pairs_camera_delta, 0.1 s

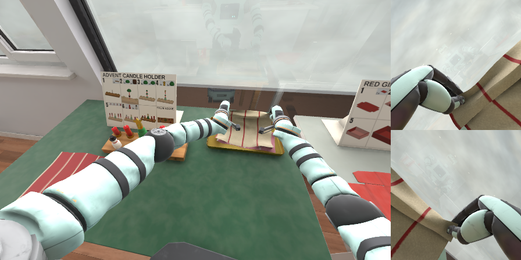R 375 -77 721, 18 6 98, 14 -99 3, 0, tips 13 37 102, 14 48 105, 3 47 104. L 158 -107 761, 18 6 98, -15 99 -3, 0, tips 13 -36 103, 16 -48 105, 4 -46 104. Base. Head 15 38. Camera 587, -4 -69 -72

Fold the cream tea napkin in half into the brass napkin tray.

R: position x=+0 y=+2 z=-2 rotation rx=-0.8 ry=-0.2 rz=+0.2 thumb thumb_x=+3 thumb_y=+20 thumb_z=-10 index index_x=+3 index_y=-16 index_z=-7 middle middle_x=+1 middle_y=-5 middle_z=-3 | L: position x=+0 y=+2 z=-1 rotation rx=-0.8 ry=-0.2 rz=+0.2 thumb thumb_x=+3 thumb_y=-21 thumb_z=-11 index index_x=+0 index_y=+16 index_z=-8 middle middle_x=+0 middle_y=+6 middle_z=-3 | head pan=+0.1 tilt=+0.0
